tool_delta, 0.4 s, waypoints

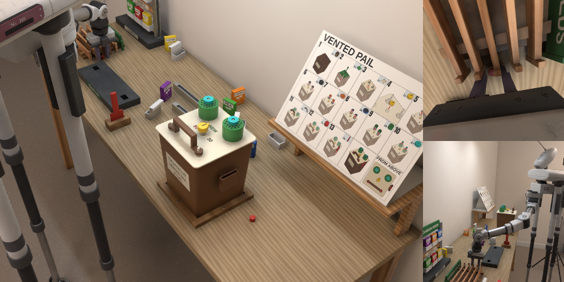R -455 1104 1837, -4 100 6, 81 0 58, 31. Base. Camera 1117, 1 65 76, 100 -1 0

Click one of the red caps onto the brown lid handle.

R500500500500500500469 B500500500
